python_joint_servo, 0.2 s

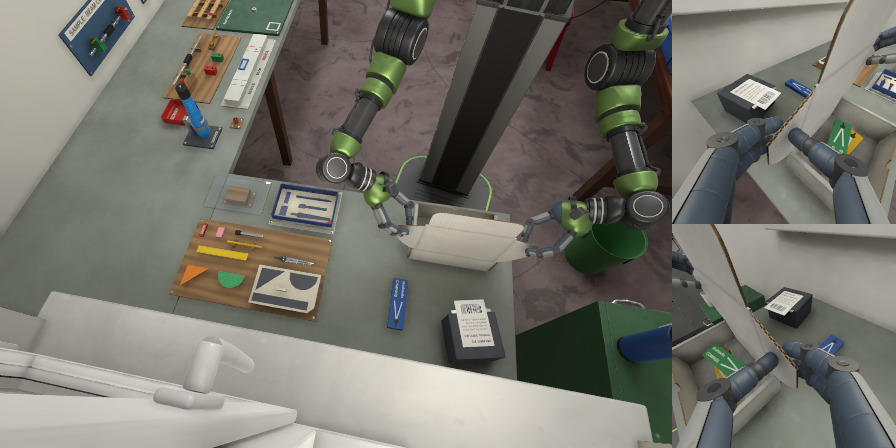R joints 9 24 46 59 -104 -9, 600 -96 180, 40 77 -50, 89 -47 0, 6, tips 0 -14 145, 12 7 146, -12 11 147. L joints 24 1 77 65 -100 3, 535 197 180, 69 -53 -50, -61 -79 0, 8, tips 0 13 146, 12 -9 147, -12 -14 147. Torso joints 810. Base. Camera 1027 -81 974, -42 -20 -89, -39 92 -3
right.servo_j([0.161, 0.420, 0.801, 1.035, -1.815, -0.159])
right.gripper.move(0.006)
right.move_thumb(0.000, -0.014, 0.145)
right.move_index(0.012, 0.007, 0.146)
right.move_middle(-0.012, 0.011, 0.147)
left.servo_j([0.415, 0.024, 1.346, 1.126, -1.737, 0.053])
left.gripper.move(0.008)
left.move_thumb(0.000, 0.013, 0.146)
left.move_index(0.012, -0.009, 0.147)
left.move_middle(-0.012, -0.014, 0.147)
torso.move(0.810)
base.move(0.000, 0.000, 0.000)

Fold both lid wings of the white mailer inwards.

right.servo_j([0.161, 0.420, 0.802, 1.035, -1.815, -0.158])
right.gripper.move(0.000)
right.move_thumb(0.000, 0.003, 0.138)
right.move_index(0.012, -0.004, 0.141)
right.move_middle(-0.012, -0.004, 0.141)
left.servo_j([0.415, 0.021, 1.349, 1.128, -1.734, 0.057])
left.gripper.move(0.004)
left.move_thumb(0.000, 0.011, 0.145)
left.move_index(0.012, -0.006, 0.147)
left.move_middle(-0.012, -0.012, 0.146)
